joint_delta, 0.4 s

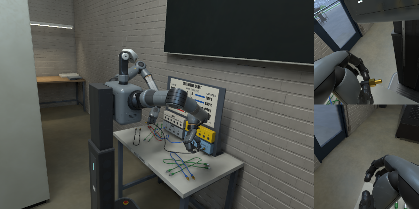R joints 97 113 -123 119 -101 95 31, 291 -491 226, 19 -48 -86, -98 -4 -20, 8, tips 17 29 108, 25 63 109, 6 44 75, -13 40 67. L joints 115 42 -121 120 -22 39 100, 249 -42 253, -15 18 -97, 62 78 5, 1, tips 17 -32 107, 25 -54 109, 6 -45 63, -14 -44 56. Torso joints 744. Base. Camera -542 -1182 807, 58 77 -27, 81 -59 6

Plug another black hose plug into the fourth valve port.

R500500500500500500500501t500499500i500500500m500500499r500500500 L524446551323494815345499t505482490i499517487m500500500r500500500 B500500500
